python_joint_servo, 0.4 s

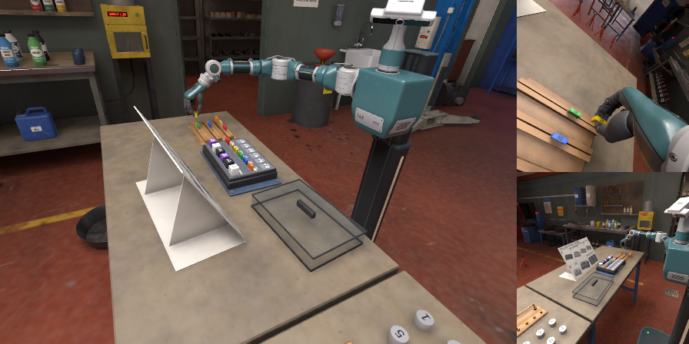R joints 85 70 -84 58 96 -55 -15, 609 -555 74, -1 0 -100, 100 0 -1, 4, tips 15 36 124, 23 55 125, 6 55 125, -10 40 62, -21 40 56. Torso joints 637. Base. Camera 939 694 545, -41 -74 -53, -89 46 5
arm.servo_j([1.490, 1.224, -1.465, 1.016, 1.680, -0.953, -0.255])
arm.gripper.move(0.004)
arm.move_thumb(0.015, 0.036, 0.124)
arm.move_index(0.023, 0.055, 0.125)
arm.move_middle(0.006, 0.055, 0.125)
arm.move_ring(-0.010, 0.040, 0.062)
arm.move_little(-0.021, 0.040, 0.056)
torso.move(0.637)
base.move(0.000, 0.000, 0.000)

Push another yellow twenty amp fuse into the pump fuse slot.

arm.servo_j([1.553, 1.298, -1.450, 1.373, 1.490, -1.032, 0.088])
arm.gripper.move(0.000)
arm.move_thumb(0.016, 0.048, 0.119)
arm.move_index(0.022, 0.047, 0.123)
arm.move_middle(0.006, 0.048, 0.122)
arm.move_ring(-0.010, 0.041, 0.058)
arm.move_little(-0.021, 0.040, 0.053)
